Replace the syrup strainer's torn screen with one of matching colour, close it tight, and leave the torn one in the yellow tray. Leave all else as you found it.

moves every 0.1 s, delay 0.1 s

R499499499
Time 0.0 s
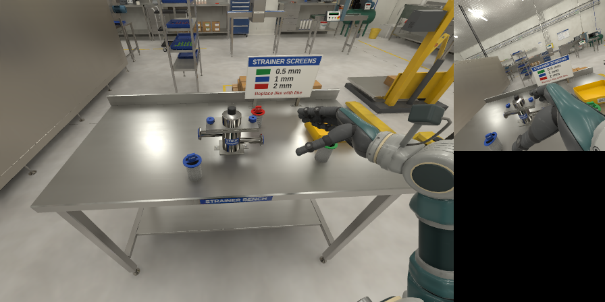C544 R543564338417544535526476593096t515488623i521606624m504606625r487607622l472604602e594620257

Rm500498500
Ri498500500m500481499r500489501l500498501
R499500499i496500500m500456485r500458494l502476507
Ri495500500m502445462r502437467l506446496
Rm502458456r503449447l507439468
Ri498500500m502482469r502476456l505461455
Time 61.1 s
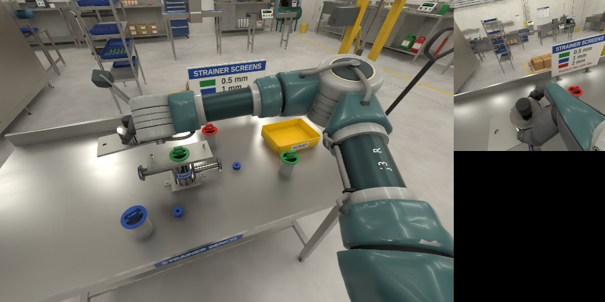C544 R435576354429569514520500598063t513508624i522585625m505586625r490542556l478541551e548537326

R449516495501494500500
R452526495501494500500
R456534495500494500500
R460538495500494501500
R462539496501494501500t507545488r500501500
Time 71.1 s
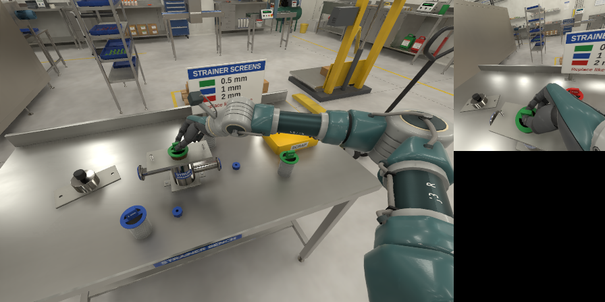C544 R465589357433571480472500596000t515537624i516557625m507544569r490540561l479540555e582555316

R499464499m500500497r500501497l500500498
R500464500
R503465500500501500500m500500497l500501498
R513469505500503500500
R529476513500506500500m500500497r499501499
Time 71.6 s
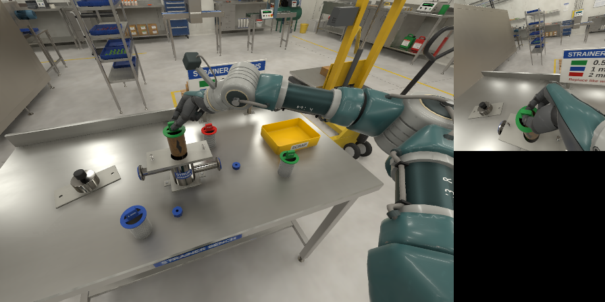C544 R465571357433571480472500596000t515537624i516557625m507544566r490541557l479540552e582548316

R542482519500509500500e525497482
R548485521500511500500e526498480
R550489522500511499500m500501499r500502499l500501499e526501479
R550495523501511499500
R550503523501511499500
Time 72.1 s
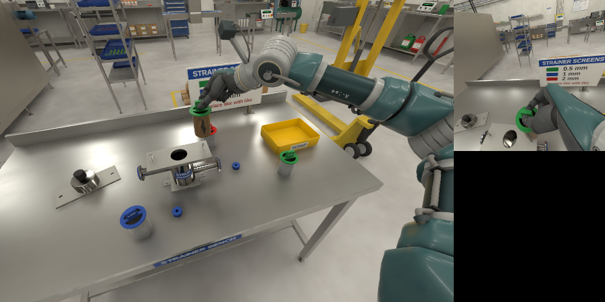C544 R486562367431571491488501599000t515537624i516557625m507544563r490542556l478541551e593546307

R549510523500511500500
R549515522500511500500
R548517522500511500500
R548518522500511500500
R548518522500511499500
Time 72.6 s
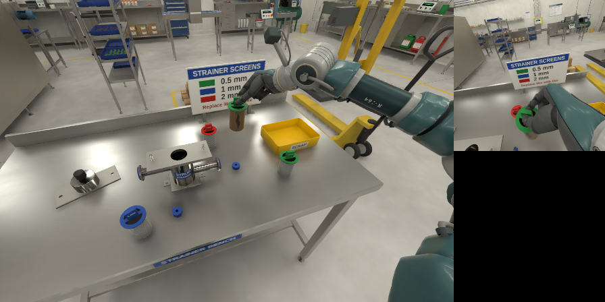C544 R513567380430571505508500600000t515537624i516557625m507545562r490543556l478542550e603551297

R548517521500511499500
R548517521500511500500
R548518522501511500500e507503489
R548518522501511500500e505501492
R547517522501511500500
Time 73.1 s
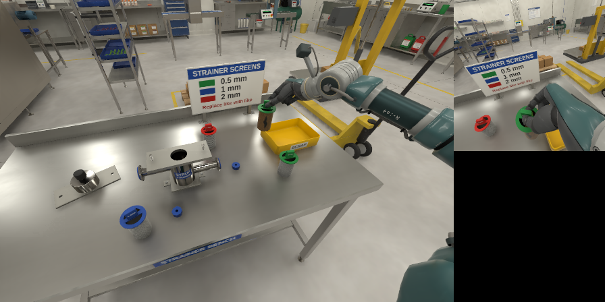C544 R538577393433572518527501596000t515537624i516557625m507545562r490543556l478542550e608555290

R547517521500511499500
R546518520500511499500
R542519519500511500500
R532523514500508500500
R517528507
